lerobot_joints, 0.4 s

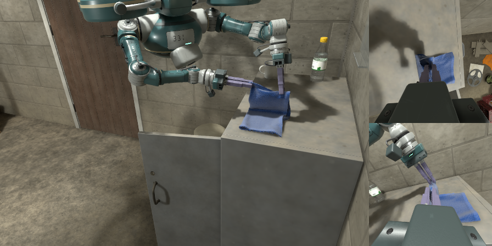R joints 59 10 -95 95 -32 -38 115, 401 172 1039, 65 76 -10, 69 -63 -35, 4. L joints 71 42 -54 74 64 -90 67, 482 263 1020, 31 -5 -95, 64 -73 24, 7. Torso joints 609. Camera 1237 -397 1435, -82 29 -49, 36 93 -7
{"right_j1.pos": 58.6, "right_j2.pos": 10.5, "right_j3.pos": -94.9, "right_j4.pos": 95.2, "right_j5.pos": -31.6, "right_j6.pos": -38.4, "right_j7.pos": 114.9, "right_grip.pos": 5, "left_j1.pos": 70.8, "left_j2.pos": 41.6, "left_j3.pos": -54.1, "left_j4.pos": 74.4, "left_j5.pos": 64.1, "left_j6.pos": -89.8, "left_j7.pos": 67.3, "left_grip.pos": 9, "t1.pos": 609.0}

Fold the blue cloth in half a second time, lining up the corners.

{"right_j1.pos": 52.3, "right_j2.pos": 13.8, "right_j3.pos": -88.2, "right_j4.pos": 90.6, "right_j5.pos": -34.3, "right_j6.pos": -31.6, "right_j7.pos": 129.4, "right_grip.pos": 0, "left_j1.pos": 69.4, "left_j2.pos": 36.6, "left_j3.pos": -54.9, "left_j4.pos": 69.4, "left_j5.pos": 61.0, "left_j6.pos": -83.7, "left_j7.pos": 67.1, "left_grip.pos": 7, "t1.pos": 609.4}
